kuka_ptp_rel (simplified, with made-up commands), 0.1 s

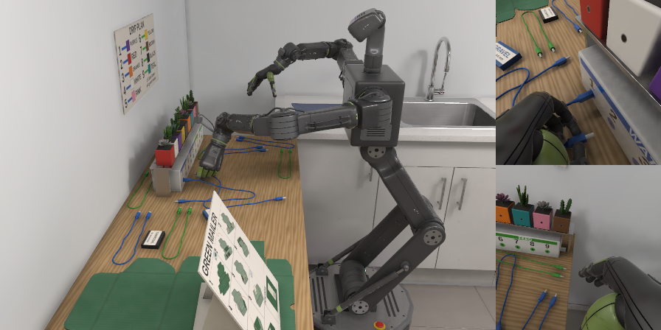R joints -3 99 15 127 -97 55 -111, 430 -299 199, 11 41 -91, 96 -27 0, 96, tips 15 -12 123, 21 106 124, 4 106 125, -13 107 122, -28 104 102. L joints 87 22 -102 72 58 -83 151, 645 172 17, 40 -23 -89, -10 -97 21, 1, tips 17 -35 106, 19 -56 108, 7 -45 63, -10 -43 56, -22 -42 51. Torso joints 432. Base. Camera 376 1712 764, 5 -91 -41, -100 -6 -1

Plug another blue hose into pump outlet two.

L: PTP_REL {A1 -0.13, A2 -0.82, A3 0.20, A4 -1.67, A5 0.20, A6 -0.13, A7 -0.19}
L: GRIP(0.0)
